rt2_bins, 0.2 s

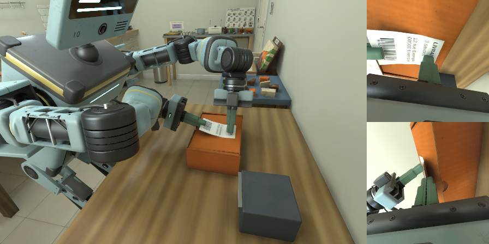R 529 -3 95, 95 0 -32, -32 -1 -95, 0. L 621 -9 92, 1 -31 -95, 100 0 1, 0. Base. Camera 642 -556 438, -26 82 -51, 96 28 -5

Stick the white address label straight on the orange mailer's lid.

0 128 128 128 128 128 128 255 128 128 128 128 128 128 255 128 128 128
